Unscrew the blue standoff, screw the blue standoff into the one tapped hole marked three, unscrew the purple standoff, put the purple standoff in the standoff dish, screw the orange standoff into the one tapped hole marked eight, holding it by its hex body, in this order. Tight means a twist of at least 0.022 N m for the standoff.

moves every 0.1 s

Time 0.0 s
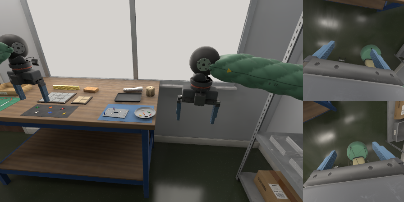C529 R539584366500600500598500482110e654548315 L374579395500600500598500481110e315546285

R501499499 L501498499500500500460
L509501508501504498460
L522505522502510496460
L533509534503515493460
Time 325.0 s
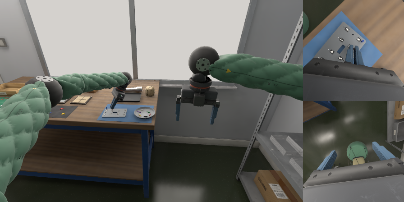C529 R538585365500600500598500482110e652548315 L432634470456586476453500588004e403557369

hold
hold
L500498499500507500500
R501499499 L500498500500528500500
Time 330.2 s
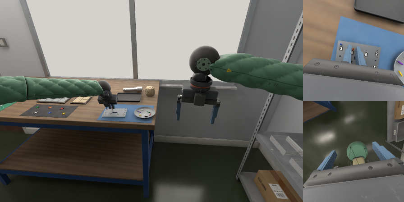C529 R539584366500600500598500481110e653548315 L433633471502587550600500495013e358548346

L500498498500458500500e533497523
L499497498500452500500
L500497498500447501500e550501531
L500499497500443501500
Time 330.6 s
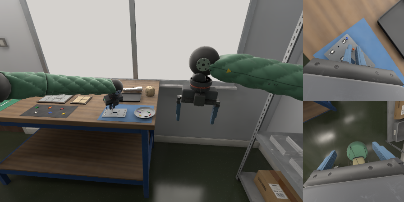C529 R539585366500600500598500482110e653548315 L432633471467587537574500567013e371546355

L501498498500442501500e561509532
L500498497500442500500
L501497496500443500500e558522526
L500498496500444500500e557526523
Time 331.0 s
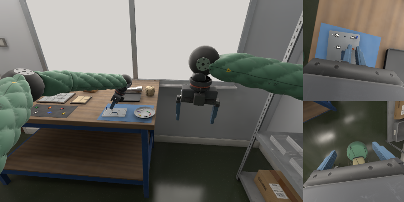C529 R539584365500600500598500482110e652548315 L431633471451587505509500600013e391549365

R500498498 L501498497500444500487e558527520
L502498497500460500500
L502498497500483501500
hold
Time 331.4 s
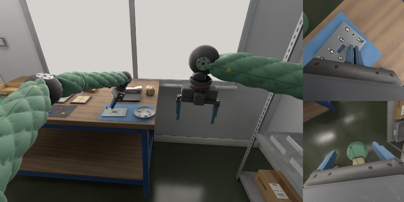C529 R538584365500600500598500482110e652547315 L432633470456586477453500588004e403555369

L500498498500501500500
L500498499500518500500
L500498500500539500500
L500498499500552500500e472487490
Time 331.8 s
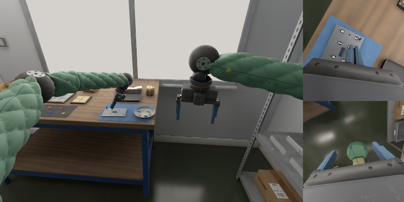C529 R538584365500600500598500482110e652547315 L431633470450586495489499599004e398552367

L500499499499557499500
L500499500499558500500e463492484
L500499500499557500500
L501499500499557500500e461500480
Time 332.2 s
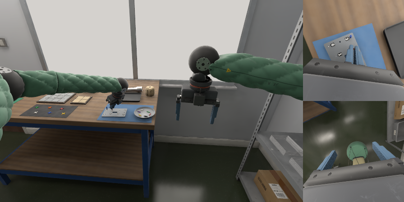C529 R538584365500600500598500482110e652548315 L432633471459586529558500581004e379546359

L501499500499557500500
L501499499499553500500e467504480
L501499499500548500500e476500484
L501499499500544500500
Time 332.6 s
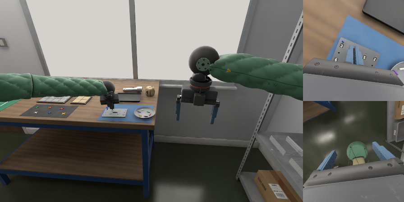C529 R539584366500600500598500482110e653548315 L433633471495586550600500509004e362545349

L501499499500539500500e487511492
L500499499500536500500
L500499499500534500500
L501499499500533500500
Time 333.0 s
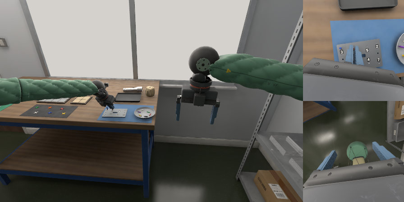C529 R539585366500600500598500482110e653548315 L433633471522586545591500458004e355549343

L501499499500533500500
L501499499500533500500e503536505
L501499499500534500500e508546507
L501499499500536500500e515550511
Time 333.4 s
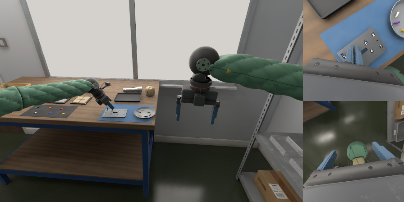C529 R539585366500600500598500482110e653548315 L433633471540587529559500419004e353562343

L501499498501539500500e521550513
L501499498501540500500e531540521
L501499498500543500500
L501499498500546500500
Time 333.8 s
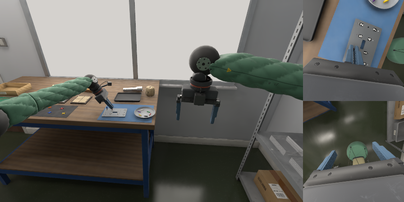C529 R539584366500600500598500482110e653548315 L433633470550586500501500400004e362576348

L501499498501548500500
L501499498501550500500e570499540
L502499498500535500500
L502499499500513501500
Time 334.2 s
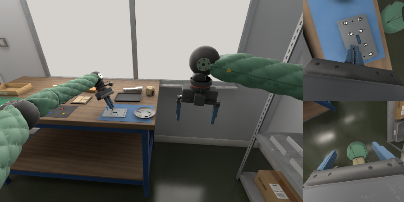C529 R539585365500600500598500482110e652548315 L433633470543586473447500415004e381576360

hold
hold
L502499499501500500510
R501499499 L501499498500500501509
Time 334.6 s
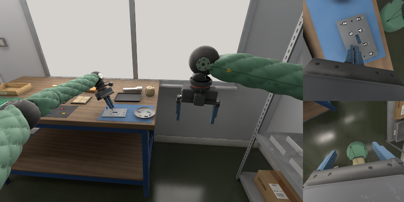C529 R539584365500600500598500481110e653548315 L433633470543586473446501416006e382576360

hold
R501499499 L501498499
L501497499501498500500
L501497499501483500500e492502495
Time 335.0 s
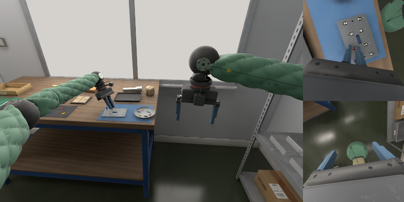C529 R539584365500600500598500482110e652548314 L433633470543587475449500414013e381576360

L500498499500463500500
L499497499500452500500e460502477
L500497500500449500500e462490477
L502496501501451500500e470475482
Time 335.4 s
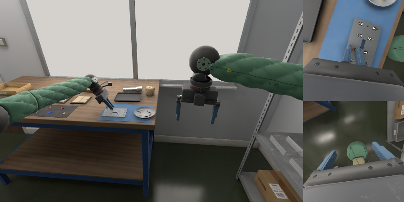C529 R539584365500600500598500482110e653548315 L433633470549587507514500401013e363573349

L502497500501456500500e480474488
L501497500500459499500
R501499499 L499498500500461499500
L499498500501464500500e499486500
